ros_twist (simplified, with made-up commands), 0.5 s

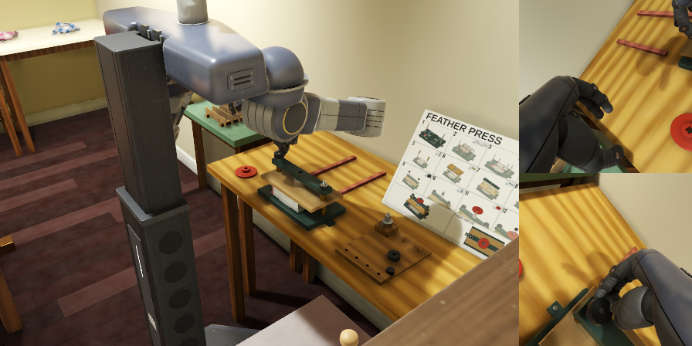R 368 153 133, 1 0 -100, 94 34 1, 0, tips 2 56 114, 22 54 124, 7 55 125, -10 42 57, -22 41 52. L 371 373 202, 0 -1 -100, -91 42 0, 44, tips 15 -17 124, 24 -76 125, 6 -77 125, -10 -41 66, -21 -39 59. Base. Camera -395 -869 807, 48 72 -51, 82 -57 -3

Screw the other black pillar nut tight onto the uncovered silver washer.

right_twist: {linear: {x: 0.007, y: 0.005, z: 0.036}, angular: {x: -0.01, y: 0.00, z: 0.13}}
right_gripper: {position: 0.051}
right_thumb: {thumb_x: 0.015, thumb_y: -0.076, thumb_z: 0.012}
right_index: {index_x: 0.003, index_y: 0.034, index_z: 0.005}
right_middle: {middle_x: 0.000, middle_y: 0.037, middle_z: 0.007}
right_ring: {ring_x: 0.000, ring_y: 0.000, ring_z: 0.007}
right_little: {little_x: -0.001, little_y: -0.002, little_z: 0.010}
left_twist: {linear: {x: -0.001, y: 0.000, z: 0.000}, angular: {x: 0.00, y: 0.00, z: 0.00}}
left_gripper: {position: 0.044}
left_thumb: {thumb_x: 0.000, thumb_y: 0.000, thumb_z: 0.000}
left_index: {index_x: 0.000, index_y: 0.000, index_z: 0.000}
left_middle: {middle_x: 0.000, middle_y: 0.000, middle_z: 0.000}
left_ring: {ring_x: 0.000, ring_y: 0.000, ring_z: 0.000}
left_little: {little_x: 0.000, little_y: 0.000, little_z: 0.000}
cmd_vel: {linear: {x: 0.000, y: 0.000}, angular: {z: 0.000}}
